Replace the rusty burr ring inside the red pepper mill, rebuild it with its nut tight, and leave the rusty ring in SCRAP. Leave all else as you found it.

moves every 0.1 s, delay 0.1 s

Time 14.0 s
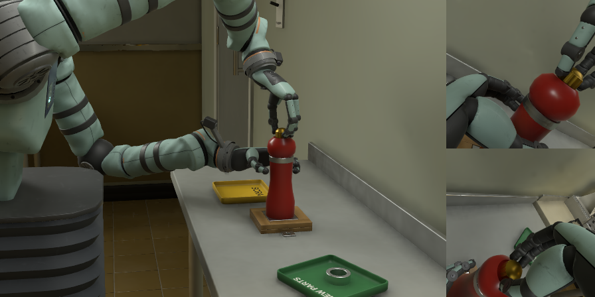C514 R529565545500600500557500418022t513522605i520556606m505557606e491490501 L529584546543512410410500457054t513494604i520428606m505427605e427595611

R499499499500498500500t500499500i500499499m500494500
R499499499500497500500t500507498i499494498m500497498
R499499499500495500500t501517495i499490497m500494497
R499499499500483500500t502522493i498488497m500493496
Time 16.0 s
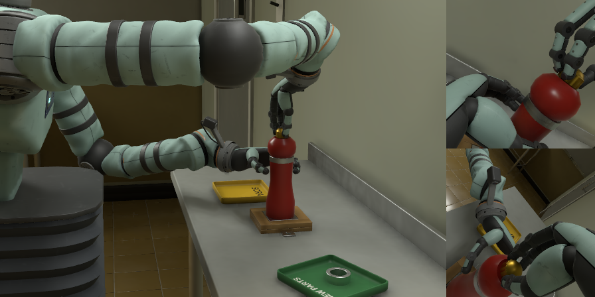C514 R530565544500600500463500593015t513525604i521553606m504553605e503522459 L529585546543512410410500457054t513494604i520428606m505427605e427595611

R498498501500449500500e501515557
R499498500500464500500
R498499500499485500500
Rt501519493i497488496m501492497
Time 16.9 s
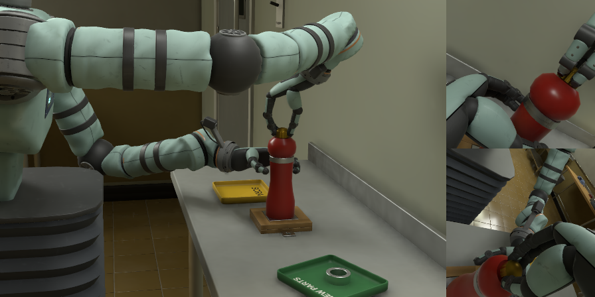C514 R530565545500600500416500554016t513524604i521553606m506554605e503527480 L529585546543512410410500457054t513494604i520428606m505427605e427595611

hold
R498497499
Rt502520493i498488496m500492497
Rt502521493m499491497
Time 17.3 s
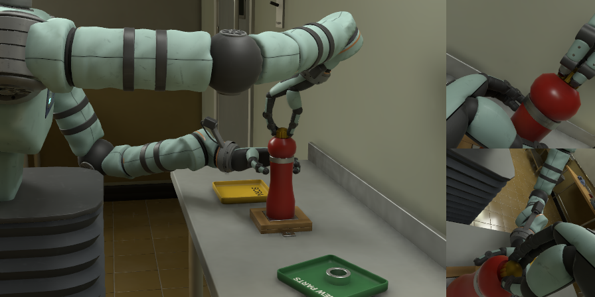C514 R529565545500600500416500554017t513524604i520553606m506554605e503527480 L529585546543512410410500457054t513494604i520428606m505427605e427595611

Rt502516495i499491497m500493497e499504504
R498497500500502500500t500504499i500497499m500498499
R498497500500507500500t500499500i500501500m500501500e500507496
R498497499500519499500t500498500i499501500m500501500
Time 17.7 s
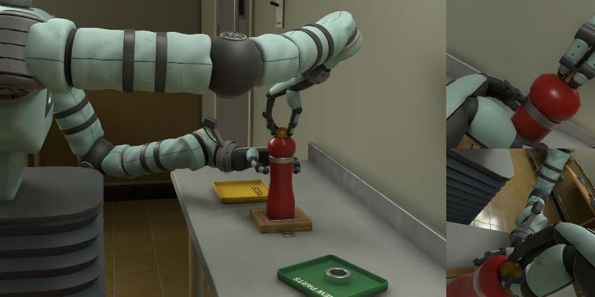C514 R529565545500600500416500555017t513524604i521553606m505554605e503528480 L529584546543512410410500457054t513494604i520428606m505427605e426595611

R499497499500532500500t500498500i499502500m500502500
R499498498500543500500t501499500i499503500m500503500e497511461
R499499498500550500500t501497500i500506500m500504500
R499499499501552500500
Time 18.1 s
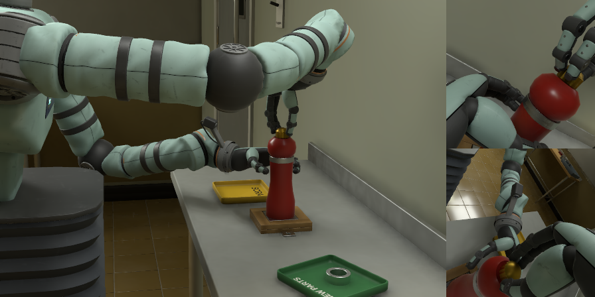C514 R529565545500600499449501586023t512521604i520556606m505556605e503532467 L529584546543512410410500457054t513494604i520428606m505427605e427595611

R499500500501552500500t500498500i500503500
R498499500501553500500i500500499
R498498500500553500500
R499498500500552500500
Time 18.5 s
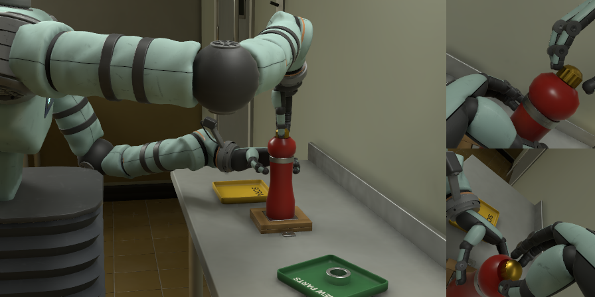C514 R529565544500600499527500596028t513519604i520560606m505559605e501528453 L529585546543512410410500457054t513494604i520428606m505427605e427595611

R499498500501552500500
R499498501501553500500
R499498501500553500500
R500498500499554500500
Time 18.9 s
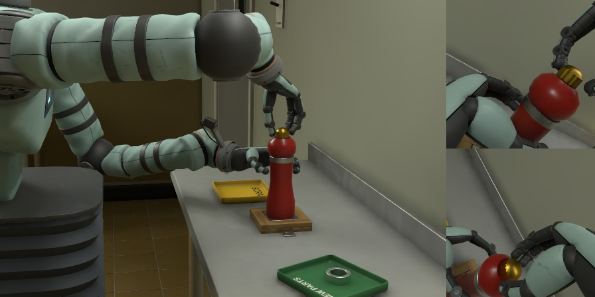C514 R529565544499600500588500548028t513519604i520560605m505559605e502518458 L529584546543512410410500457054t513494604i520428606m505427605e427595611

R499499500499553500500
R499498500499553499500
R499498500499553500500
R498499500499551501500e483467556
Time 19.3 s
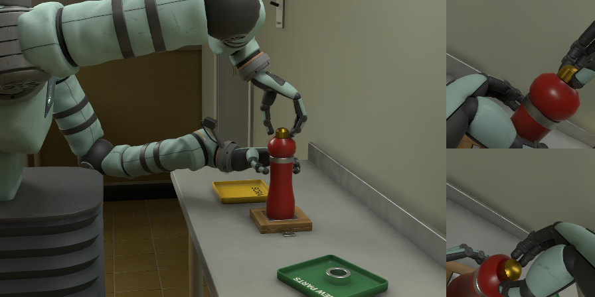C514 R529565544500600501595500470028t513519604i520560605m505559605e502505478 L529585546543512410410500457054t513494604i520428606m505427605e427595611

R497499500499547501500e469456563
R499495500500530499500e473467544
Re489489517
R499498498500501500500
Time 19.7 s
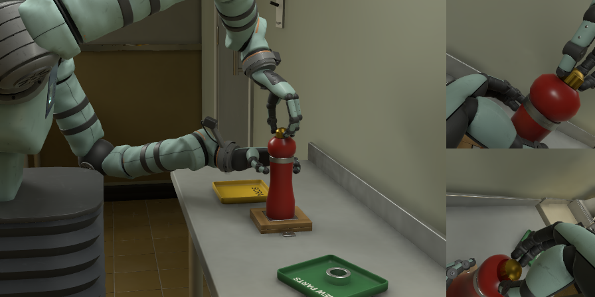C514 R529565545500600500558500419028t513519604i520560605m505559605e491490500 L529584547543512410410500457054t513494604i520428606m505427605e427595611

hold
hold
hold
Rt500505500i500496500m500495500
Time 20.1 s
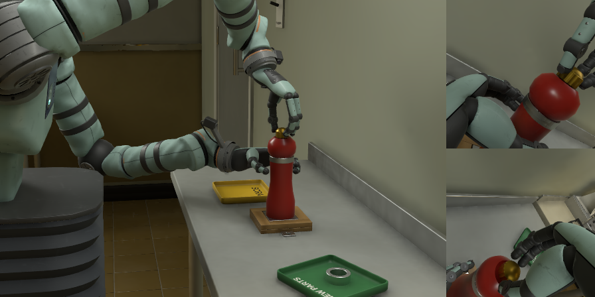C514 R529565544500600501557500418028t513519604i520560605m505559605e491489501 L529585546543512410410500457054t513494604i520428606m505427605e427596611

hold
R499499499500499500500t500505500i500496500m500495500
R500499499500498500500t500504500i500496500m500495500
R499499499500496500500t500499500i500496500m500499500
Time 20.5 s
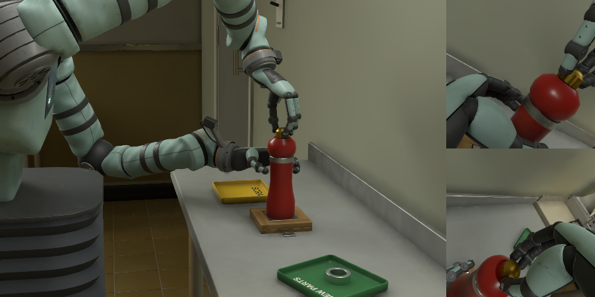C514 R529564545500600500558500418021t513522605i520556605m505555605e491489500 L529584546543512410410500457054t513494604i520428606m505427605e427596611

R499498499500492500500t500504499i500499500m500498499
R499499499500479500500t501510497i499497499m500496498
R499499499500465500500t501513497m500495498
R499499499500456500500t500511497i499496498
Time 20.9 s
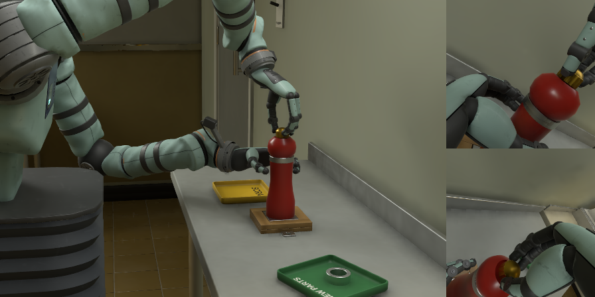C514 R529565545500600500571500430018t513523604i520555605m505553605e492489496 L529585546543512410410500457054t513494604i520428606m505427605e427596611

R499498499501451500500t500512497i499493498m500494498
R499498499501449500500t500514496i499492498m500493497
R500499499500449500500t500515495i499491498m500492497
R499499499500449500500
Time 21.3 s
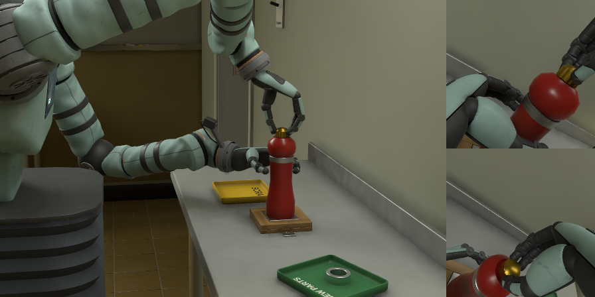C514 R529565545500600500600500494017t513525604i520555605m505553605e498494476 L529585546543512410410500457054t513494604i520428606m505427605e427596611

R498498499501449500500i499492498
R499499499501448501500m499492497
R500499499500448501500
R500499500501449500500
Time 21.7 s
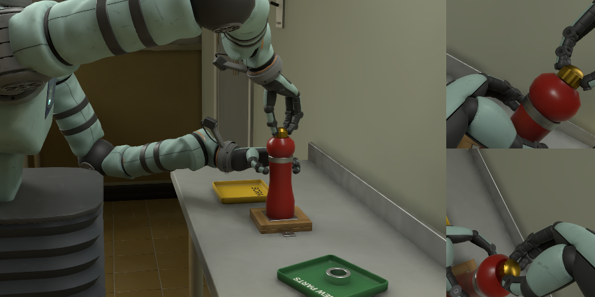C514 R529564544500600499574500567017t513525604i520555605m506553605e500505457 L529584546543512410410500457054t513494604i520428606m505427605e427596611

R500499500501449501500
R500499500500449501500
R499499501500448501500
R498499500501448500500
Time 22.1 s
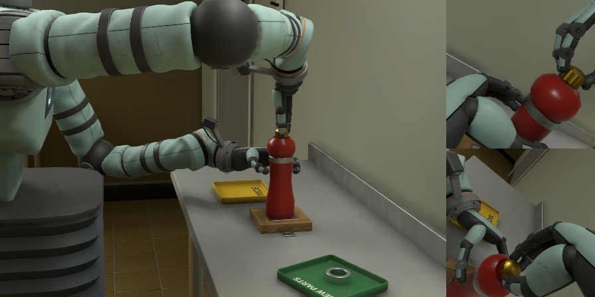C514 R529564544500600499506501600016t513525604i520555605m505553605e501517454 L529585546543512410410500457054t513494604i520428606m505427605e427596611

R498499500501448500500
R498498501500448500500e504513553
R498498501500452499500e500513556
R498499500499470499500
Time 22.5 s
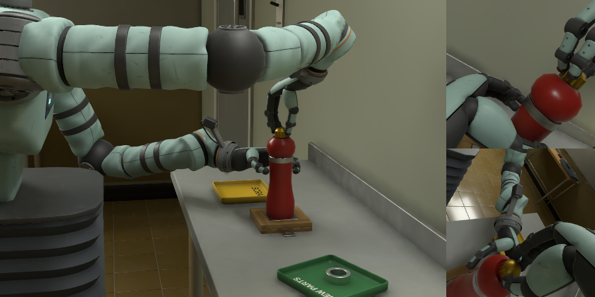C514 R529564544500600501432499574016t513525604i520555605m505553605e504525471 L529585546543512410410500457054t513494604i520428606m505427605e427596611

hold
R498498498
hold
R499498499500500500500
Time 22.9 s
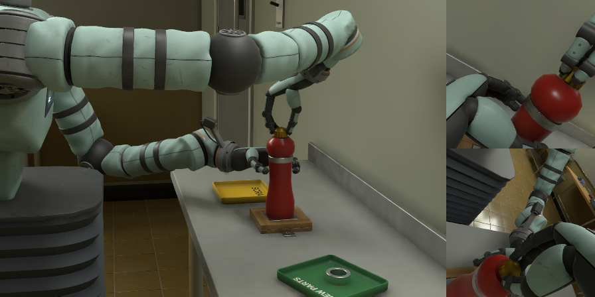C514 R529564545500600500416500553016t513525604i520555605m505552605e503527480 L529584546543512410410500457054t513494604i520428606m505427605e426595611

hold
hold
hold
R499498498500502499500t500511497i499493498m500495498
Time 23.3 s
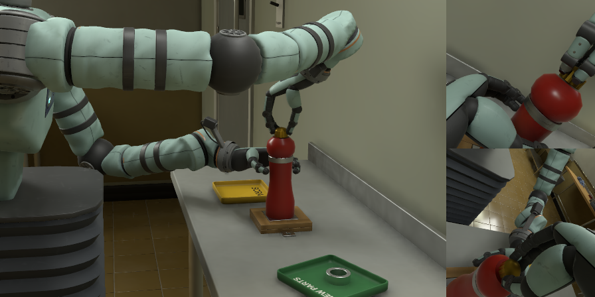C514 R529564545500600500415499553016t513525604i520555605m505552605e503527480 L529585546543512410410500457054t513494604i520428606m505427605e426595611

R499498498500506499500t500504499i500498499m500498499
R498498499500518500500t500499500i500501500m500501500
R498499499500531500500t500499500i500502500m500501500
R499499499500542500500t501499500i500502500m500502500
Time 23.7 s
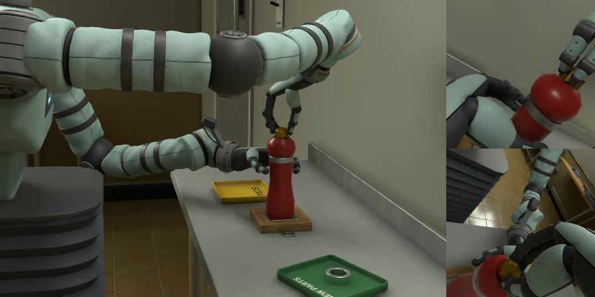C514 R529564545500600500424500564018t512523604i520555605m505553605e504528476 L529585546543512410410500457054t513494604i520428606m505427605e426595611

R499499498500550500500t501498500i500503500m500502500
R498498498501553500500t501498499i500503500m500503499
R499498499501553500500e494490468
R499499500501553500500t500499500
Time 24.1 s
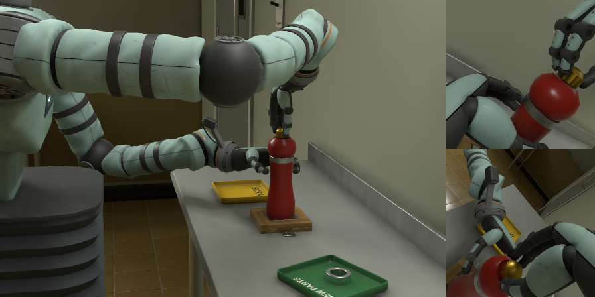C514 R529564544500600499484501599024t513521604i520559605m505557605e502527458 L529584546543512410410500457054t513494604i520428606m505427605e426595611

R498499501501552500500
R498498501501552500500
R498498501501553500500
R499498501500553500500m500501500
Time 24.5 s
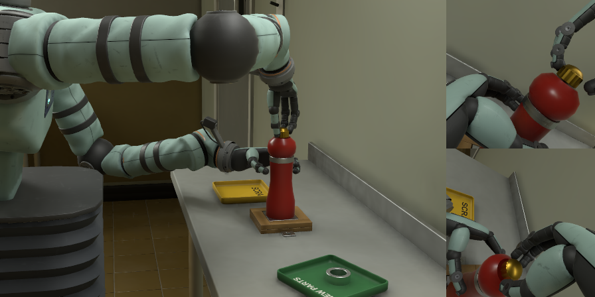C514 R529565544500600499560501580026t513520604i520560605m505558605e501518453 L529584546543512410410500457054t513494604i520428606m505427605e426595611

R499498500500553500500t500499500
R499498500500553500500m500501501
R500498500499554500500
R499498500499553500500
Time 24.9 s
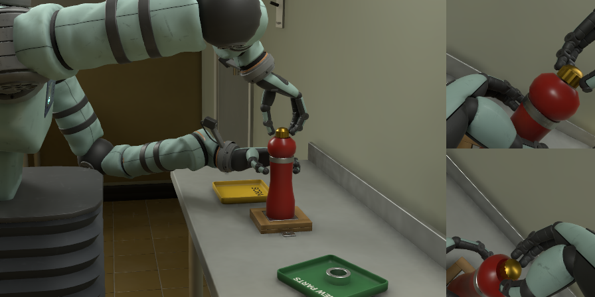C514 R529565544499600501599501512027t513520604i520560605m505559605e502508467 L529585546543512410410500457054t513494604i520428606m505427605e427595611

R498498500499553500500
R498498500498553500500e483475557 Le501500500
R498498500498549500500e472468561
R498497500500531500500e476475543
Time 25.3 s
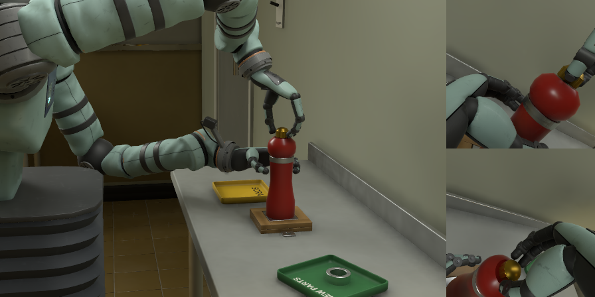C514 R529565544500600500577500436028t513519604i520560605m505559606e497496490 L529585546543512410410500457054t513494604i520428606m505427605e426595611

R499495500501511499500
hold
hold
hold
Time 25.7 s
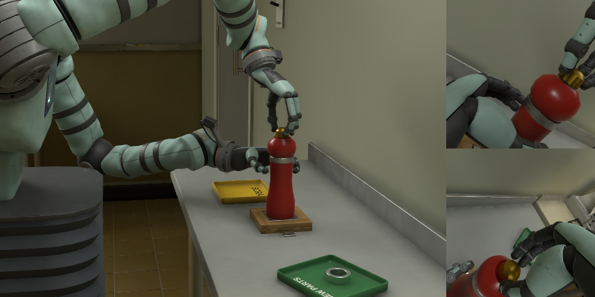C514 R529564545501600501557500418028t513519604i520560605m505559606e491489500 L529584546543512410410500457054t513494604i520428606m505427605e426595611

R499499500
Rt500504500i500495500m500494500
R499498500500499500500
R499498499t500504500i500495500m500494499
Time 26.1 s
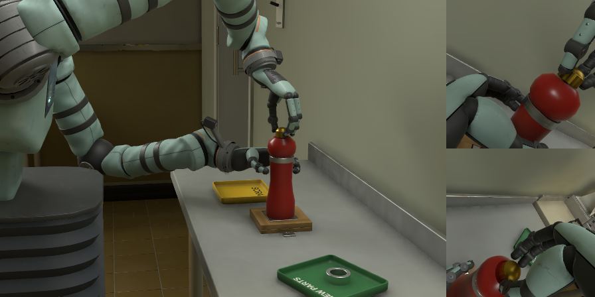C514 R529564545500600500557500418026t513520604i520559605m505558606e491489501 L529585546543512410410500457054t513494604i520428606m505427605e426595611

R499499498500499500500t500501500i500495500
R499499499500497500500t500502500i500499500
R499498499500495500500t501508498i500497499m500496499
R499498499500486500500t501515496i499495498m500494498
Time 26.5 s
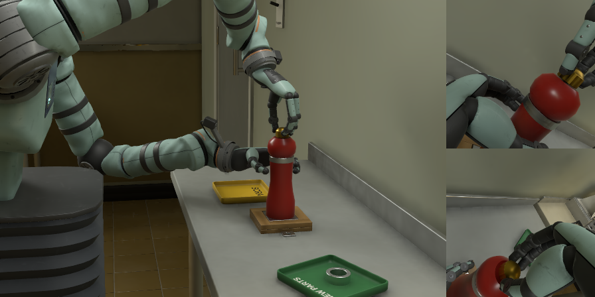C514 R529564545500600500559500419020t513521605i520554606m505554605e491489500 L529585546543512410410500457054t513494604i520428606m505427605e426595611

R499498499500472500500t501517495i499493498m500493497
R499498498500460500500i499492498m500492497
R499497499500453500500
R499497499501450500500
